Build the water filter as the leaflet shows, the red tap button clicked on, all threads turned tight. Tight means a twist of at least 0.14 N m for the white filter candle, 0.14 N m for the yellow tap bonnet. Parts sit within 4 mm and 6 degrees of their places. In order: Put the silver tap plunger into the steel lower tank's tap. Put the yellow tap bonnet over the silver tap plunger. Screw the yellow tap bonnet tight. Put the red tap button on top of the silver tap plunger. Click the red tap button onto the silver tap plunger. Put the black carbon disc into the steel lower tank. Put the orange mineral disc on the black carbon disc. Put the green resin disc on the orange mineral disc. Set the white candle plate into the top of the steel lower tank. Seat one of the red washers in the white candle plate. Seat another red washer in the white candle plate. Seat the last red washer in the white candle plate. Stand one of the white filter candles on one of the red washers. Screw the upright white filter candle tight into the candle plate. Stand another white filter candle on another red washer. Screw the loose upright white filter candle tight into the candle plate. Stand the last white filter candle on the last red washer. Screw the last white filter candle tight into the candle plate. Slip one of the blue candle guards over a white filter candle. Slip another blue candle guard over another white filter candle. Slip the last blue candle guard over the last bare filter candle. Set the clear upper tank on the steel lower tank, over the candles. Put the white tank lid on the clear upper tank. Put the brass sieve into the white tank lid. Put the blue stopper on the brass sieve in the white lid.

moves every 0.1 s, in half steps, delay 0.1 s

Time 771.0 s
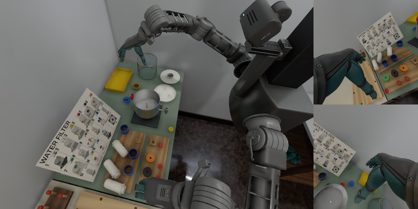C556 R475613390500600500402500519096t515488623i521606624m504606625r487607622e561598444 L505636258500600500598500480096t515512623i521394624m504394625r487393622e584651221

hold
Lm500502500
Li498500500m500519499r500511501
Li496500500m500544485r500542494
Li495500500m501555462r502563467
Lm502540457r503550448
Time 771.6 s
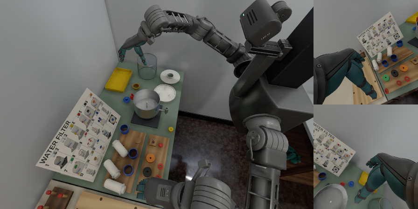C556 R475613390500600500402500519096t515488623i521606624m504606625r487607622e561598444 L505636258500600500598500480080t515512623i517394624m504440609r488438613e584651221

Li498500500m502517470r502522456
Lm501504488r501502478
Lm500501494r500500492
Lm500500495
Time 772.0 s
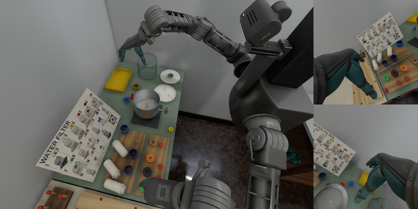C556 R475613390500600500402500519096t515488623i521606624m504606625r487607622e561598444 L505636258500600500598500480072t515512623i515395624m506457578r490460568e584651221

R500496500 L500496500r500500498
R500486500e500486500 L500486500e500486500
R500472500e500472500 L500472500e500472500
R500458500e500460500 L500458500e500458500
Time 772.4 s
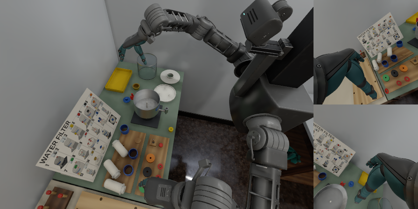C556 R475610390500600500402500519096t515488623i521606624m504606625r487607622e561595443 L505632258500600500598500480072t515512623i515394624m506456574r490460566e584648221

R500450500e501454496 L500450500e499450497
R500450500e501454496 L500450500e499450497
R500458500e501458498 L500456500e500456500
R500460500e500460500 L500460500e500460500
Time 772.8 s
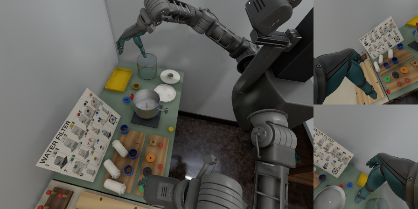C556 R475600390500600500402500519096t515488623i521606624m504606625r487607622e562586443 L505623258500600500598500480072t515512623i515394624m506456574r490460566e584638221

R500462500e500462500 L500462500e500462500
R500464500e500464500 L500464500e500464500
R500464500e500464500 L500464500e500464500
R500464500e499464502 L500466500e499466502
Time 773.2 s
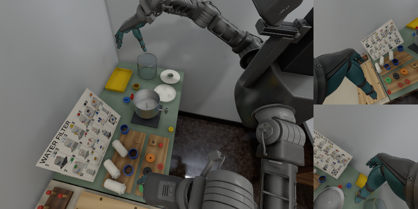C556 R475592390500600500402500519096t515488623i521606624m504606625r487607622e562578443 L505615258500600500598500480072t515512623i515394624m506456574r490460566e584630221

R500460500e499460502 L500462500e500462500
R500458500e500458500 L500458500e500458500
R500460500e500458500 L500458500e500458500
R500462500e500460500 L500460500e500460500
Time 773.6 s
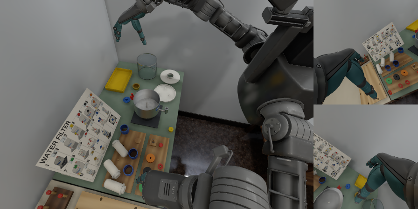C556 R475584390500600500402500519096t515488623i521606624m504606625r487607622e562570443 L505606258500600500598500480072t515512623i515394624m506456574r490460566e584622221

R500464500e499462502 L500464500e500462500
R500470500e499466504 L500470500e501470503
R500484500e499478504 L500484500e500484504
hold
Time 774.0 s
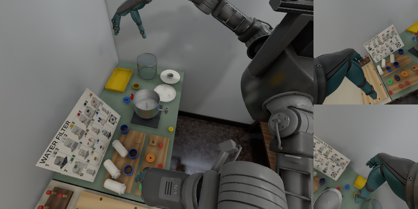C556 R475578390500600500402500519096t515488623i521606624m504606625r487607622e561563443 L505600258500600500598500480072t515512623i515394624m506456574r490460566e584616221

hold
hold
hold
hold
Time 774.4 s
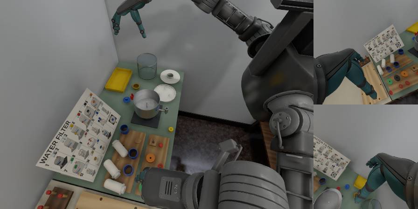C556 R475578390500600500402500519096t515488623i521606624m504606625r487607622e561563444 L505601258500600500598500480072t515512623i515394624m506456574r490460566e584616221

R499500497498500499500
R499504491494500500500
R500512478486498499500
R502520467477496498500
R504526452467496498500e495522513
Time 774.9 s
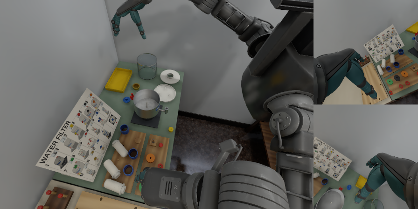C556 R475580387501600493402502519096t515488623i521606624m504606625r487607622e561566444 L505601258500600500598500480072t515512623i515394624m506456574r490460566e584616221

R507528438455496495500e495528517
R511528427443498491500e495536519
R519524419435500485500e494546521
R525512415426502480500e494556521
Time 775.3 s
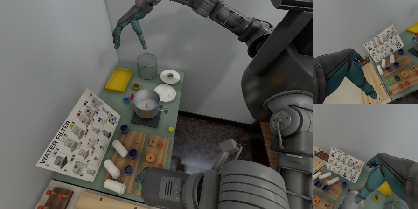C556 R477585372506592460402512514096t515488623i521606624m504606625r487607622e560573448 L505601258500600500598500480072t515512623i515394624m506456574r490460566e584616221

R532500414418504474500e497560525
R534484419410508467500e502566529
R538466431403510458500e504568529
R535448449396512448500e509576532
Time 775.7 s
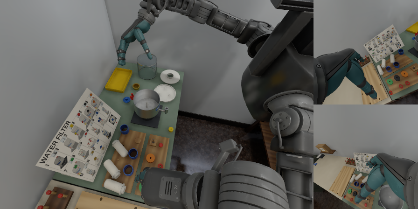C556 R484583353518551416407538503096t515488623i521606624m504606625r487607622e559586453 L505600258500600500598500480072t515512623i515394624m506456574r490460566e584616221

R529434475391514438500e514584531
R520426504388516428500e518586531 L500500500
R507424533387514421500e524584531
R492432564385512414500
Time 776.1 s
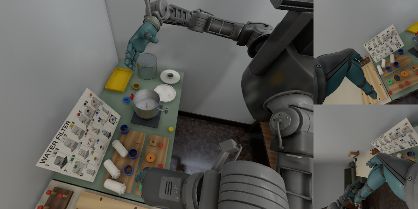C556 R489568348515480403427564476096t515488623i521606624m504606625r487607622e562598458 L505601258500600500598500480072t515512623i515394624m506456574r490460566e584616221

R478448594386510408500
R467472618385508403500
R461502633386506402500
R458534640387504400500
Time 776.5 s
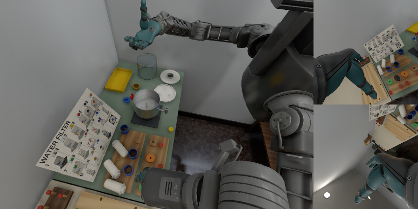C556 R483555367472419448466559427096t515488623i521606624m504606625r487607622e569615464 L505601258500600500598500480072t515512623i515394624m506456574r490460566e584616221

R460566641388502402500
R469596634389502405500
R483620620392504408500
R498636604398506410500
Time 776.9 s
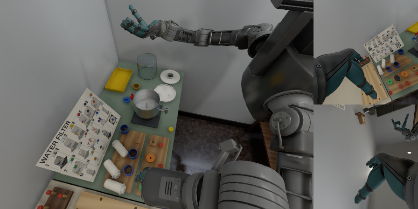C556 R473572402414452515486493401096t515488623i521606624m504606625r487607622e584633470 L505601258500600500598500480072t515512623i515394624m506456574r490460566e584616221

R515646588402510415500e564546517
R531650570409512419500e564538517
R546648552417514422500e563534514
R559640536423516427500e560528513
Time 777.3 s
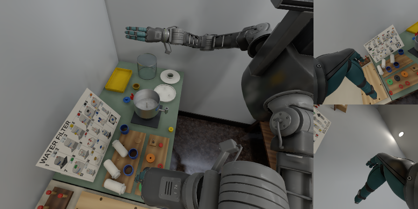C556 R476603418407522530463448423096t515488623i521606624m504606625r487607622e595640473 L505600257500600500598500480072t515512623i515394624m506456574r490460566e584616221

R501500503498500499500
hold
hold
hold
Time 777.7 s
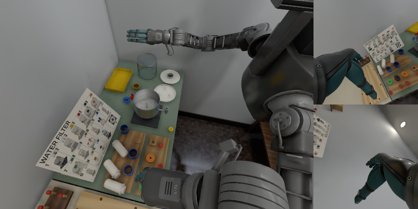C556 R476603418407521530463448423096t515488623i521606624m504606625r487607622e595640473 L505601258500600500598500480072t515512623i515394624m506456574r490460566e584616221

hold
Re500506496
Re501526477
Re500544457
R500502500e500552446
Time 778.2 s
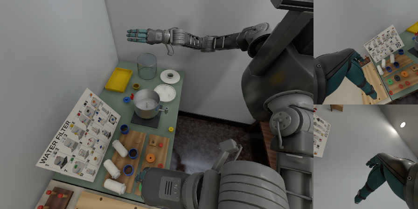C556 R476602418407521530463448423096t515488623i521606624m504606625r487607622e595645469 L505601258500600500598500480072t515512623i515394624m506456574r490460566e584616221

Re499552442
Re498550435
R499500502e497546430
Re497542426
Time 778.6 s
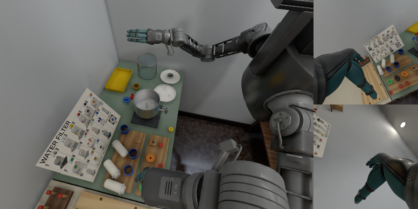C556 R476602418407521530463448423096t515488623i521606624m504606625r487607622e595652460 L505601258500600500598500480072t515512623i515394624m506456574r490460566e584616221

R499500502500502500500e497530441
Re497516469
hold
hold
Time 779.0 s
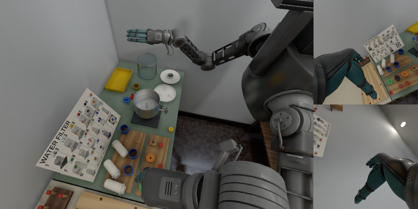C556 R476603418407522530463448423096t515488623i521606624m504606625r487607622e595659449 L505600257500600500598500480072t515512623i515394624m506456574r490460566e584616221

hold
R515504500497502492500 L499506514500504500500t500497501i500503501
R530510501493506484500 L498518532500510500500t500488501i500511501
R540522503487508478500 L499540551500520500500i500511501
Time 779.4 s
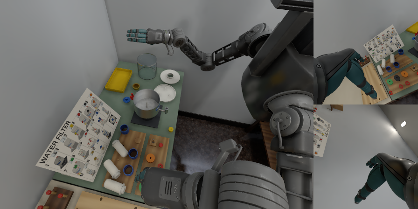C556 R478603418408525531460448424096t515488623i521606624m504606625r487607622e595660448 L505601259500600500598500478069t515511624i515397624m506456574r490460566e584616221

R543536504483510472500 L498562566501526503500t500489500i500513497
R545542505482512469500 L497576574501530503500t500491495i500513488
R543542504482512469500 L498584577502534501500t500489489i500514483
R540540503479512470500 L497586574502536501500t501488483i501510486
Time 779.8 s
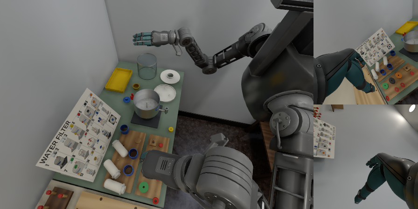C556 R487611419418546534445449434096t515488623i521606624m504606625r487607622e598664443 L504614273499600500592501461042t515494622i515417617m506456574r490460566e584624224

R538540502479512470500 L498586572502536501500t500490487i501510494
R535540503479510472500e508506490 L498586572501536503500t501488493i501510499
R535542503477510472500e510500508 L496588569501538503500t501490497i501511500
R535542505477512472500e511502504 L496590569502538501500t502489499i501505500
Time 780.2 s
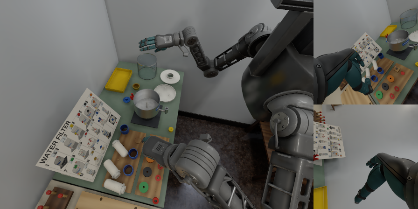C556 R494619420430564532432452445096t515488623i521606624m504606625r487607622e600665440 L504630286499600501580502441024t516482607i517429608m506456574r490460566e585630227

R533542504476512473500e510506495 L497590568504538501500t500499500i500501500
R531544503475512475500e513504510 L496590565504540501500t499501499i500503498m500500498r500500499
R532546506473510475500e516504515 L497592563502540501500t500501500i500502500m500499500r500501500
R531546508473510475500e519506501 L497594563502538501500t500497500m500500501r500500501
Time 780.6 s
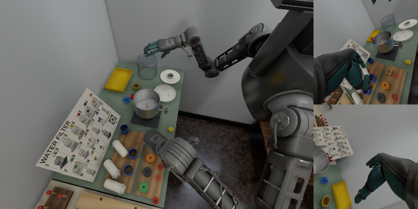C556 R503630420448582523418459461096t515488623i521606624m504606625r487607622e604666442 L503651302499600503558504419015t517475606i518435607m506457573r490460566e583639233

R532548506473510476500 L497594561504536501500t501496500m500500501r500500501
R531552503472512478500 L499596558504536501500t500498499i500502499r500499500
R530554505472512478500e533512493 L500598556502536501500t500495498i501506497m500500497r500500497
R524552505473510481500e534506513 L499600553502536501500t500499500i500502500m499500500r500500499
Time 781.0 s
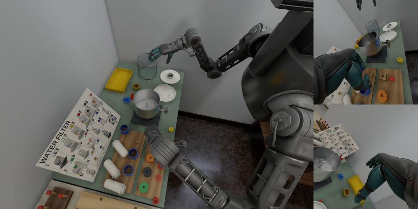C556 R510641421464593509409467475096t515488623i521606624m504606625r487607622e610669439 L503671315499600506534506406010t517472606i518436607m506457574r490460566e580646241

R519548505478508485500e534506511 L497598551502534501500i499498501m500500501r500500501
R513540505483506489500 L500592539502530501500
R506530500488504493500 L501582526502524501500i500498500r500500501
R500516500493502495500 L499564514501518503500
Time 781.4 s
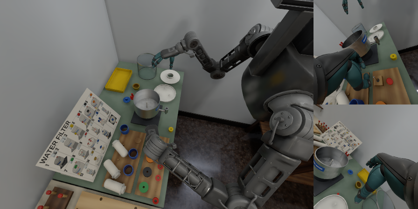C556 R514649422473596498405473484096t515488623i521606624m504606625r487607622e615670440 L503688323500600507514507401009t517471606i518436608m506457574r490460566e577651248

L499546508499512502500
R499500502 L499524502500506500500
hold
hold
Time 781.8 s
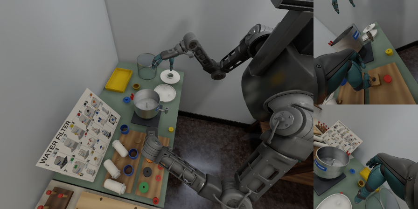C556 R514651422475597495404475485096t515488623i521606624m504606625r487607622e615670439 L502699325501600507504507400010t517471606i518436607m506457574r490460566e576654252

hold
L496508500499500502500
L494518500
L496532499
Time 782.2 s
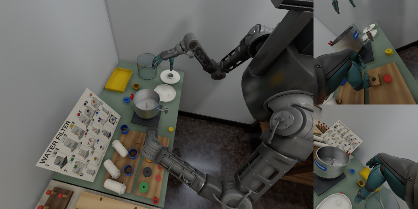C556 R514651422475597495404475485096t515488623i521606624m504606625r487607622e615670440 L502699325500600507504507400010t517471606i518436607m506457574r490460566e576654252

L498540499
L500534500
L502520501
hold
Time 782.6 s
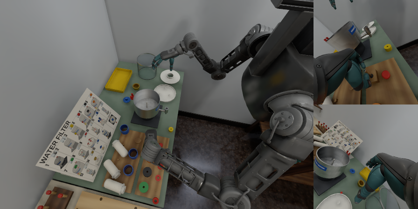C556 R514651422475597495404475485096t515488623i521606624m504606625r487607622e615670440 L501706325500600507504507400010t517471606i518436607m506457574r490460566e576656254

hold
hold
Lt500495500i500505500
hold
hold
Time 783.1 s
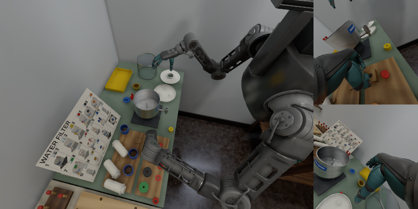C556 R514651422475597495404475485096t515488623i521606624m504606625r487607622e615670440 L502707325500600507504507400006t517469606i518438608m506457574r490460566e577656254

Li500505500
Lt500499500
Lt500498500i500505500
Lt500497500i500505500
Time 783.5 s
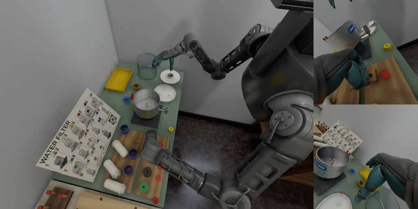C556 R514651422475597495404475485096t515488623i521606624m504606625r487607622e615670440 L502707325500600507504507400001t517465606i518443608m506457574r490460566e577656254

Lt500497500i500505500
Lt500499500i500501500
Lt500500499i500502498m500500499r500500499
Lm500500497r500500497
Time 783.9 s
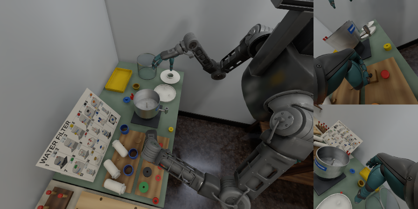C556 R514651422475597495404475485096t515488623i521606624m504606625r487607622e615670439 L502707325500600507504507400000t517464607i519446609m506457574r490460566e577656254

Lt501498499i501503499
Lt501497499m500500497r500500497
Lm500500497r500500497
Li500502499r500499498
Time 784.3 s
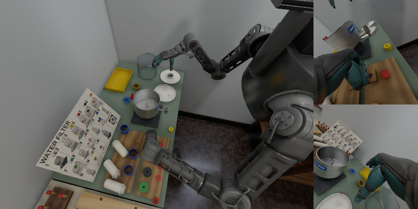C556 R514651422475597495404475485096t515488623i521606624m504606625r487607622e615670439 L502707325500600507504507400000t518464606i519447608m506456571r490460563e577656254

L500492500
L500480500m500500499
L499462502
L499446502
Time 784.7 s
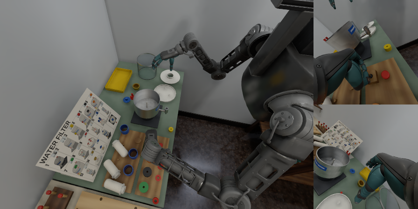C556 R514651422475597495404475485096t515488623i521606624m504606625r487607622e615670439 L502705325500600507504507400000t518464606i519447608m506456569r490459561e576655253

L506432517
L516422541498500499500
L528420565
L535426580
